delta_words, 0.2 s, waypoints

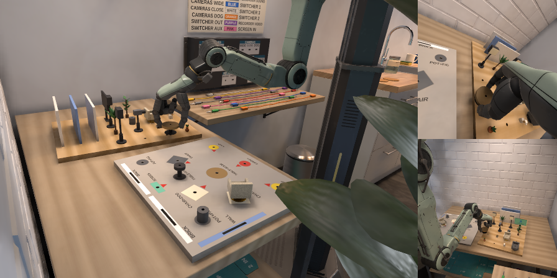R -112 327 873, -2 100 0, -100 -2 0, 32, tips 19 21 149, 20 91 150, 8 52 81, -13 49 73. Base. Camera 397, 2 40 92, 100 -5 0

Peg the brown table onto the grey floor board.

R right 28 up 2 near 41 ccw 1 close 15t501518497i502483497m500500497r500501498 B500500500
